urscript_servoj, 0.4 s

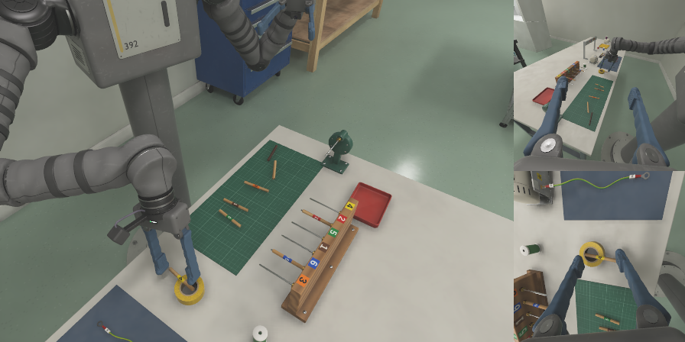R joints 55 44 -65 107 86 -112 -23, 562 -237 55, 29 -10 -95, -87 -44 -22, 66. L joints -7 30 60 142 -100 116 -65, 301 297 338, 52 -81 -26, -85 -53 -5, 124. Camera 937 -356 697, -54 48 -70, 65 76 2
servoj([0.9673, 0.7617, -1.1292, 1.8687, 1.5012, -1.9574, -0.4084]) # right
rq_move(119) # right
servoj([-0.1213, 0.5194, 1.0428, 2.4745, -1.7531, 2.0232, -1.1322]) # left
rq_move(0) # left

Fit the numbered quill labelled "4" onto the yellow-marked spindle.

servoj([0.8654, 0.8498, -1.2011, 2.0977, 1.0585, -1.8260, -0.6763]) # right
rq_move(154) # right
